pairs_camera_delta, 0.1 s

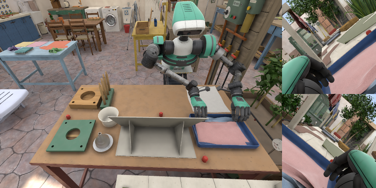R 368 149 810, 6 99 13, 5 13 -99, 22, tips 15 28 125, 21 65 126, 4 65 126, -13 65 122, -28 68 109. L 566 149 799, -8 99 14, 20 -12 97, 23, tips 15 -28 124, 21 -66 125, 4 -65 125, -12 -66 122, -28 -68 109. Base. Camera 696, -3 -77 -63

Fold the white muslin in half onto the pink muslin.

R: position x=+0 y=-26 z=-6 rotation rx=+3.4 ry=-0.3 rz=+0.2 grip=+1 thumb thumb_x=+0 thumb_y=+0 thumb_z=+0 index index_x=+0 index_y=+0 index_z=+0 middle middle_x=+0 middle_y=+1 middle_z=+0 ring ring_x=+0 ring_y=+0 ring_z=+0 little little_x=+0 little_y=-1 little_z=+0 | L: position x=-1 y=-27 z=-5 rotation rx=+3.5 ry=+0.4 rz=-0.7 grip=+1 thumb thumb_x=+0 thumb_y=+0 thumb_z=+0 index index_x=+0 index_y=+0 index_z=+0 middle middle_x=+0 middle_y=+0 middle_z=+0 ring ring_x=+0 ring_y=+1 ring_z=+0 little little_x=+0 little_y=+0 little_z=+0 | base forward=+0 left=+0 turn_left=+0.0
